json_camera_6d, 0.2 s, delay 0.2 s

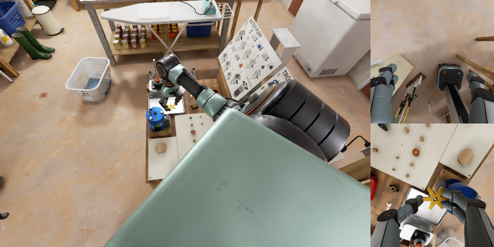R -66 -91 855, 0 55 84, -81 49 -32, 31, tips 0 -24 145, 12 24 147, -12 24 146. L -599 326 489, 0 55 84, 64 -64 42, 126, tips 0 75 145, 12 -74 147, -12 -74 147. Base. Head -50 57. Camera 1674, 0 -54 -84
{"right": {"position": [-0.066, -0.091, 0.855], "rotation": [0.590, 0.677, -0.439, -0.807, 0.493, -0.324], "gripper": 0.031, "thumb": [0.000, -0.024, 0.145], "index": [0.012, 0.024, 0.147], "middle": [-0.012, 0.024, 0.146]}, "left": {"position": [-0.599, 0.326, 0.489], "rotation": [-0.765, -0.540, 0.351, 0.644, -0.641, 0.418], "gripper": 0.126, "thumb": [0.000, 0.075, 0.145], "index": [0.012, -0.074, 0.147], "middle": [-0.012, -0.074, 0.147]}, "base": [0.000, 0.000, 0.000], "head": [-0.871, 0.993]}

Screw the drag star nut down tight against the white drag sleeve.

{"right": {"position": [-0.163, -0.089, 0.838], "rotation": [0.591, 0.677, -0.439, -0.807, 0.494, -0.325], "gripper": 0.017, "thumb": [0.000, -0.009, 0.140], "index": [0.012, 0.011, 0.143], "middle": [-0.012, 0.012, 0.144]}, "left": {"position": [-0.599, 0.326, 0.489], "rotation": [-0.765, -0.539, 0.351, 0.644, -0.642, 0.416], "gripper": 0.126, "thumb": [0.000, 0.075, 0.145], "index": [0.012, -0.074, 0.147], "middle": [-0.012, -0.074, 0.147]}, "base": [0.000, 0.000, 0.000], "head": [-0.871, 0.993]}
